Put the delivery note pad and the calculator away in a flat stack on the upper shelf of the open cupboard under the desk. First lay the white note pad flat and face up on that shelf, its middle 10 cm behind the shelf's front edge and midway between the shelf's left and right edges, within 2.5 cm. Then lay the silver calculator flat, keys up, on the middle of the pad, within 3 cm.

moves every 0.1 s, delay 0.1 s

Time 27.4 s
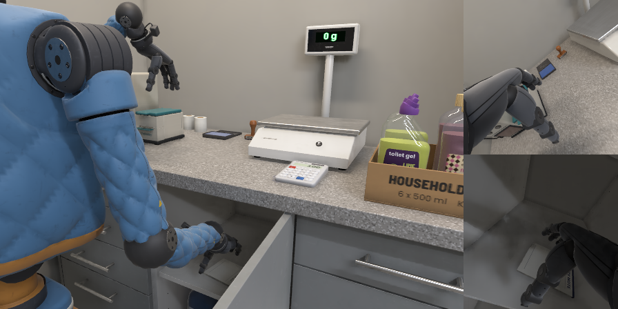C515 R487646477478594525556491582096t517477617i530617617m506617619r481617615e465573378 L445511507500600500452500412096t517513622i529394623m506393625r482393621e370501511

R482495450494487492500
R483495450494486493500
R483495449494486493500
R483494449494486492500
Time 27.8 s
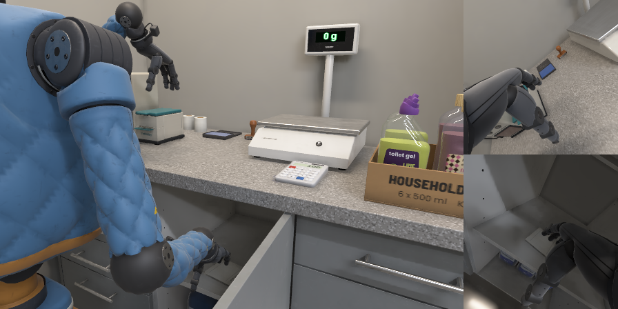C515 R481644455486598513538493592096t517477617i530617617m506617619r481617615e467570358 L445511507500600500452500412096t517513622i529394623m506393625r482393621e370501511

R484492450494486492500
R487486454493486492500
R489480459493485492500
R493474464496483495500
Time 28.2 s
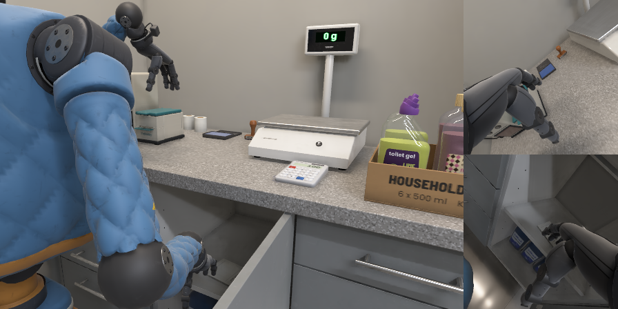C515 R476640433497600502517498599096t517477617i530617617m506617619r481617615e471561340 L445511507500600500452500412096t517513622i529394623m506393625r482393621e370501511

R497469468498482498500
R501463473499482500500
R504458478499482501500
R506456481498481500500
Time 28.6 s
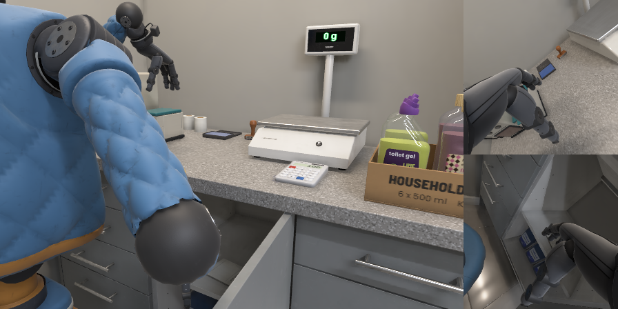C515 R475626420501600499490501599096t517477617i530617617m506617619r481617615e487544329 L445511507500600500452500412096t517513622i529394623m506393625r482393621e370501511

R506456483498482500500
R506462487499485500500
R505468490499488500500
R506471491499489500500
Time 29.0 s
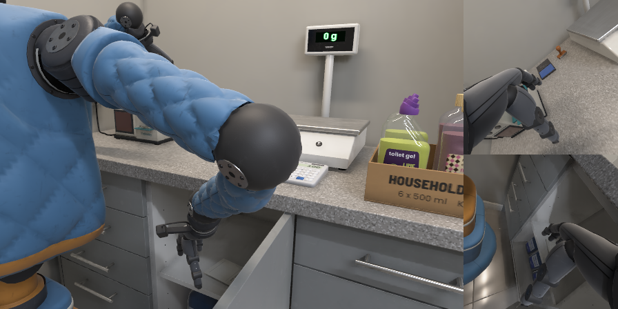C515 R478609413502600498465503594096t517477617i530617617m506617619r481617615e508518333 L445511507500600500452500412096t517513622i529394623m506393625r482393621e370501511

R504473492500491501500
R503475493500492501500
R505475492500493500500
R504476492500494500500
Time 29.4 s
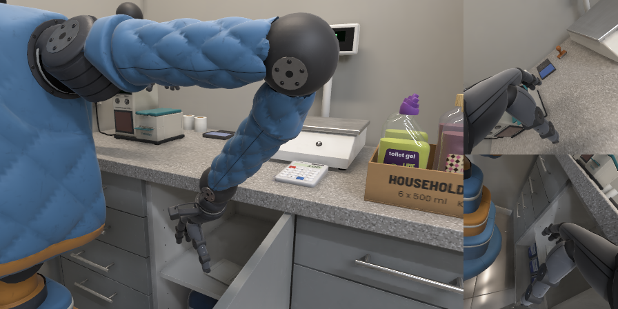C515 R481598411502600498453503588096t517477617i530617617m506617619r481617615e520494347 L445511507500600500452500412096t517513622i529394623m506393625r482393621e370501511

R506474491499493500500
R510463489499492501500
R514453488500491501500
R515449488501490500500e477436506
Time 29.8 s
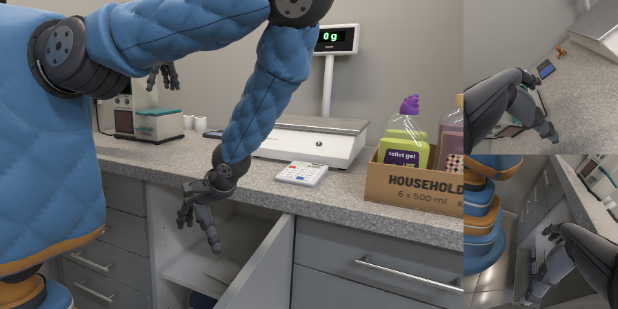C515 R485584407501600498443502582096t517477617i530617617m506617619r481617615e519475352 L445511507500600500452500412096t517513622i529394623m506393625r482393621e370501511

R516449488501489500500e472442506
R517449489500489501500e469447508
R520451493500489501500
R526455501500489501500
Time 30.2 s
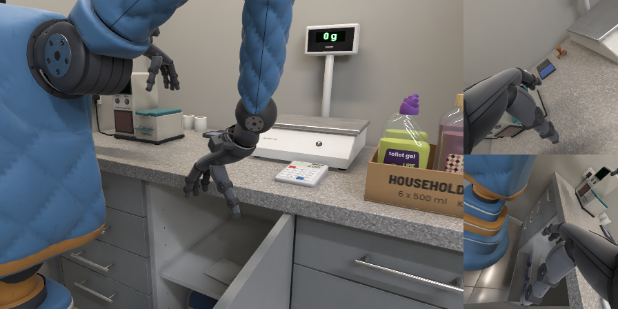C515 R492562402501600500431501572096t517477617i530617617m506617619r481617615e507448354 L445511507500600500452500412096t517513622i529394623m506393625r482393621e370501511

R532461510500489501500e489484510
R537472520500491502500e505500511
R541482527499493502500
R542489532499494501500
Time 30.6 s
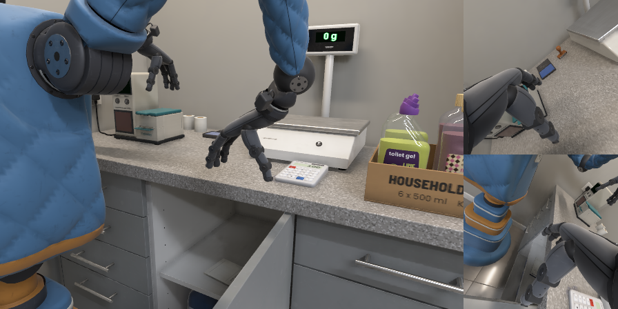C515 R507548408499600500421499561096t517477617i530617617m506617619r481617615e501440357 L445511507500600500452500412096t517513622i529394623m506393625r482393621e370501511

R541491535500494501500
R540491535500494501500
R540491533500494501500
R539492532500495501500
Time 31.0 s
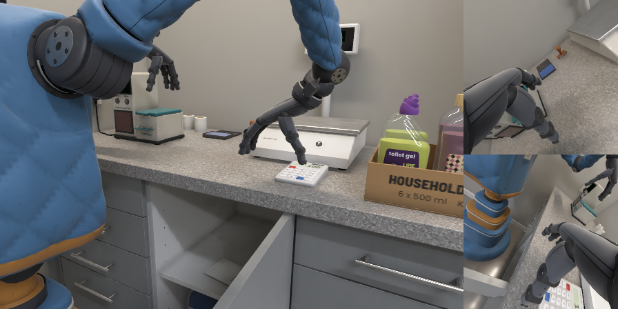C515 R526544423496600498416498554096t517477617i530617617m506617619r481617615e510447370 L445511507500600500452500412096t517513622i529394623m506393625r482393621e370501511

R535493529500496501500
R527494523500496500500
R518495516500497499500
R507496507
